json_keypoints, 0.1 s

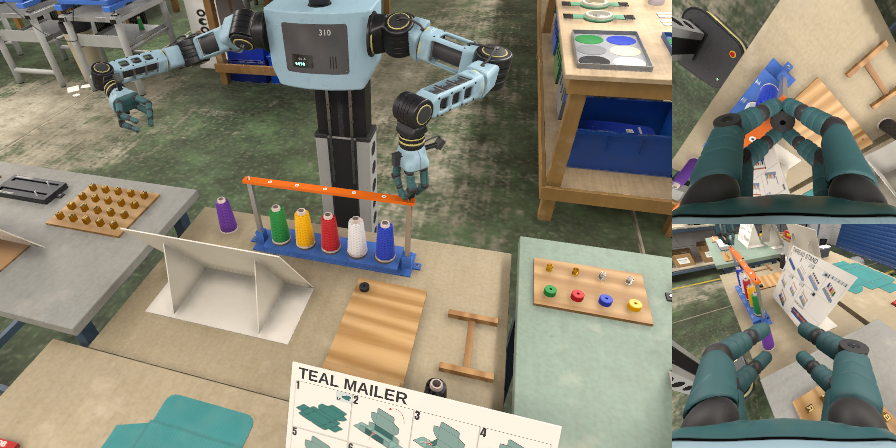R 364 -477 342, 43 81 -40, 88 -47 0, 28, tips 18 -22 131, 19 22 131, -19 22 131, -19 -22 131. L 444 342 268, 0 0 -100, 74 67 0, 0, tips 19 5 130, 19 -10 130, -19 -8 131, -19 5 131. Base. Camera 1393 500 968, -72 -27 -64, -30 95 -7
{"right": {"points": [312.7, -574.2, 390.6, 343.1, -466.0, 342.2, 385.4, -488.4, 342.3], "thumb": [18.3, -21.9, 131.4], "index": [18.6, 22.2, 131.0], "middle": [-18.6, 21.9, 130.9], "ring": [-18.6, -22.3, 130.9]}, "left": {"points": [443.9, 341.5, 387.6, 451.1, 348.5, 267.6, 436.3, 335.0, 267.6], "thumb": [19.2, 5.1, 130.2], "index": [18.6, -9.7, 130.5], "middle": [-18.6, -7.9, 131.2], "ring": [-18.6, 5.4, 131.0]}, "base": [0.0, 0.0, 0.000]}

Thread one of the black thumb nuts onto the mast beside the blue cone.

{"right": {"points": [312.8, -574.1, 390.6, 343.3, -466.0, 342.2, 385.3, -488.3, 342.3], "index": [18.6, 22.3, 131.0], "middle": [-18.6, 22.5, 130.9], "ring": [-18.6, -22.6, 130.9]}, "left": {"points": [444.4, 341.7, 382.2, 451.8, 348.9, 262.2, 436.8, 335.1, 262.2], "thumb": [18.8, 2.5, 128.6], "index": [18.6, -4.3, 128.3], "middle": [-18.6, -0.5, 128.2], "ring": [-18.6, -2.0, 127.9]}, "base": [0.0, -0.1, 0.000]}
